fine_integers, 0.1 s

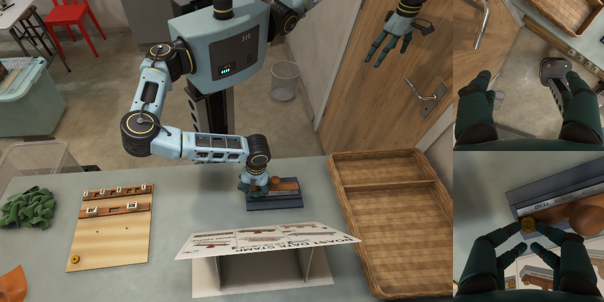R 448 -157 78, 0 -1 -100, 74 68 -1, 20, tips 19 -19 130, 19 18 130, -19 10 128, -19 -10 128. L 403 412 347, 0 0 -100, 0 -100 0, 112, tips 19 66 131, 19 -66 131, -19 -66 131, -19 66 131. Base. Camera 775 -439 863, -53 30 -80, 55 84 -5
44757,-15689,7838,12652,28751,-108,2015,1860,-1864,13020,1857,1771,13011,-1857,1045,12758,-1857,-984,12769,40250,41191,34718,31401,6,-33,11170,1857,6608,13105,1857,-6614,13101,-1857,-6615,13101,-1857,6610,13103,0,0,0

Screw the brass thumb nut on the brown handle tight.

44177,-15995,7847,17349,26206,-127,476,1858,-1128,12742,1857,503,12615,-1857,600,12612,-1857,-515,12624,40219,41173,34737,31409,7,-16,11170,1857,6608,13105,1857,-6614,13101,-1857,-6615,13101,-1857,6610,13103,-6,-5,0
